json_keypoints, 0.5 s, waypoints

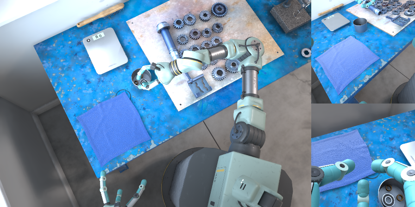R 489 -333 207, 74 41 -54, 13 -87 -48, 28, tips 0 -22 147, 19 11 146, -19 11 146. L 437 73 279, 12 -89 -44, -89 -29 34, 142, tips 0 82 147, 71 -41 147, -71 -41 147. Camera 336 17 1327, 6 -24 -97, -96 -28 1
{"right": {"points": [400.6, -381.5, 271.6, 485.8, -311.8, 218.2, 492.0, -353.4, 195.3], "thumb": [0.0, -22.0, 146.8], "index": [18.9, 11.2, 146.2], "middle": [-18.9, 11.2, 146.2]}, "left": {"points": [422.6, 179.8, 331.7, 364.7, 49.5, 306.3, 509.5, 96.8, 250.8], "thumb": [0.0, 82.0, 146.6], "index": [71.1, -41.0, 146.5], "middle": [-71.1, -41.0, 146.5]}}

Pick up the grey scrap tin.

{"right": {"points": [413.2, -408.9, 197.6, 507.0, -350.7, 144.7, 502.8, -389.3, 116.6], "thumb": [0.0, -21.5, 146.4], "index": [18.9, 11.4, 146.1], "middle": [-18.9, 11.4, 146.1]}, "left": {"points": [422.6, 179.6, 331.8, 364.7, 49.3, 306.6, 509.4, 96.6, 251.0]}}
